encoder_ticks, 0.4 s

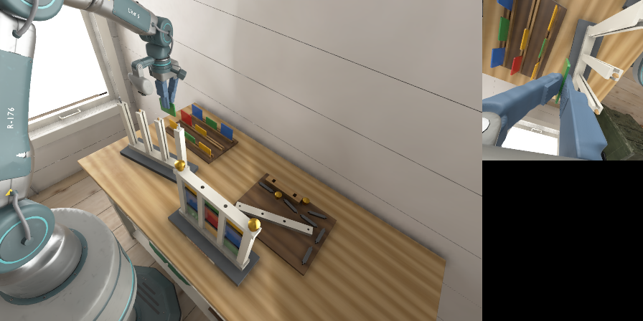R joints -17 29 94 0 58 -76, 574 162 991, -1 -1 -100, -100 -5 1, 3. Torso joints 144. Base. Camera 99 -431 1500, 60 32 -73, 56 -82 11
1857,2372,3116,2045,2706,1183,3,144,0,0,2048

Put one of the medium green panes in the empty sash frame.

1760,2277,3171,2052,2755,1241,0,144,0,0,2048
